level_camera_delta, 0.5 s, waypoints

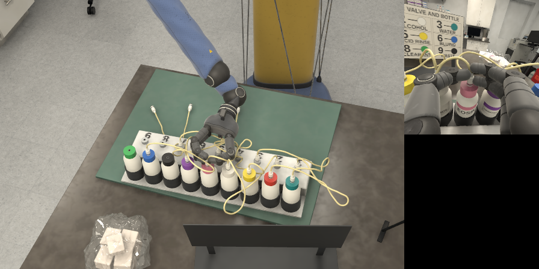R -100 1370 1035, -37 11 -92, -93 -9 36, 0, tips 0 -13 158, 15 6 159, -15 13 160. Base. Camera 1548, -6 77 64, 100 8 0

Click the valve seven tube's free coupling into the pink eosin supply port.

R499503500500500501500t500513492i500490494m500487493 B500500500
